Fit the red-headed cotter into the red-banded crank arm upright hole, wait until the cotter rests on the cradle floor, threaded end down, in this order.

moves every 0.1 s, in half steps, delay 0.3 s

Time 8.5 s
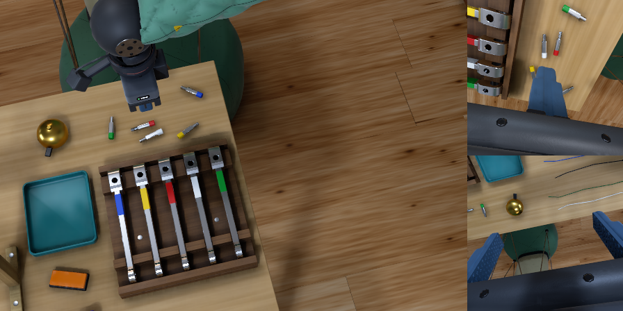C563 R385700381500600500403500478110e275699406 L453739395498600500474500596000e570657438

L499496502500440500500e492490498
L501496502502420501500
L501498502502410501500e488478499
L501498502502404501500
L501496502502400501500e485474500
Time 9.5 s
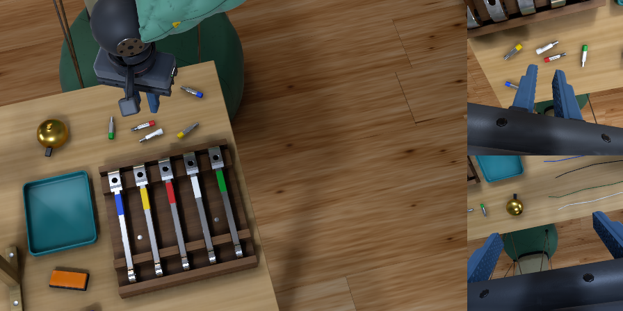C563 R385700381500600500403500478110e275699406 L453739396498600500401498513020e566647440

L501496502502412501500e479474501
L501500502502424501500
L498500506505444505500
L497508512507462512500
L496512514508472517500
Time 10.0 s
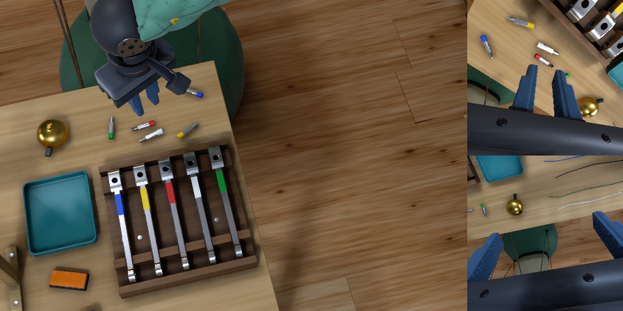C563 R385700381500600500403500478110e275699406 L453739396498600500430499428020e562637443

L495514513509472521500e529536501
L495516511509472521500e530536504
L495516511507474520500e532540504
L496516509505474522500e535544507
L497518510504472524500e537544510
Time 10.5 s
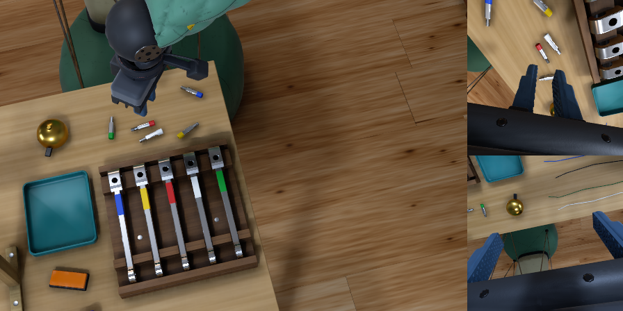C563 R385700381500600500403500478110e275699406 L452742398486599505463499407020e566640444

L500520508504472524500
L498520506503472521500
L498520506503472521500
L498518506500472523500
L501520504498472524500
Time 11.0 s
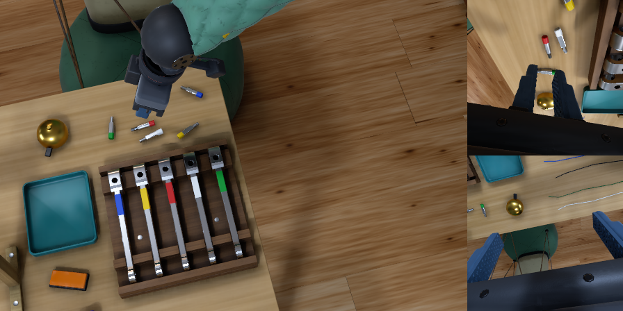C563 R385700381500600500403500478110e275699406 L450748400464593503489499401020e576649448

L501520504496472524500e525526517
L501518502497474520500e517514513
L501516502495478517500e512510509
L495516505496484515500e477464494
L497512505497488510500e432396482
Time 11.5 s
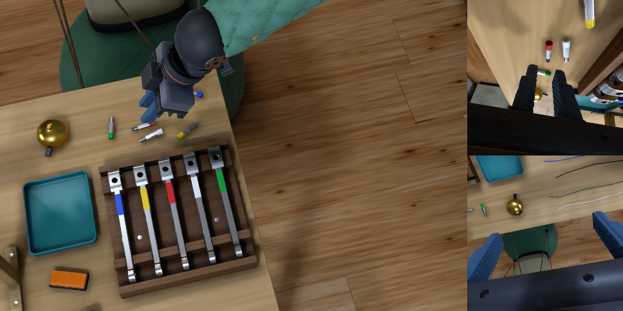C563 R385700381500600500403500478110e275700406 L450754400445583490518500402020e585656455

L504504501499494504500e434406485
Le471466490
Le500508492
L503500503e508520494
L503500503498498499500e508520494
